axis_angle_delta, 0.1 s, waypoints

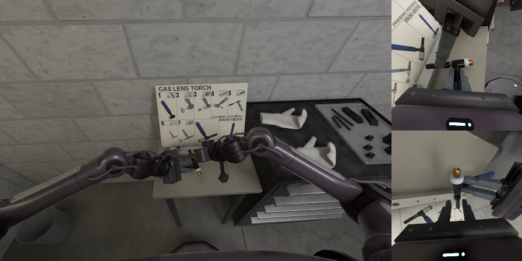R 472 -21 112, 40 55 -74, -42 82 38, 26. L 431 6 88, 28 -69 -67, -96 -17 -22, 13. Base. Camera 134 -4 652, 66 -4 -75, -5 -100 0

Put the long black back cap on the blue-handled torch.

right position: 0.1 -4.0 2.9; rotation: -0.24 -0.36 0.90 36.3
left position: 0.6 -1.0 0.8; rotation: 0.59 -0.77 0.24 12.1; gripper: 0.0
base: 0.0 0.0 0.0
